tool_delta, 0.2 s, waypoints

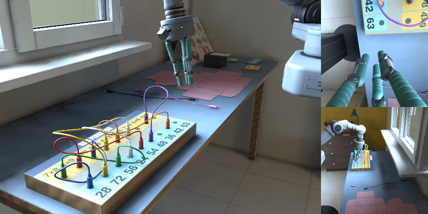R 85 269 967, 18 98 -12, -97 16 -17, 24. Camera 430, 0 35 94, 100 0 0

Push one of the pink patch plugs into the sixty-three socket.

R444474517512516490500
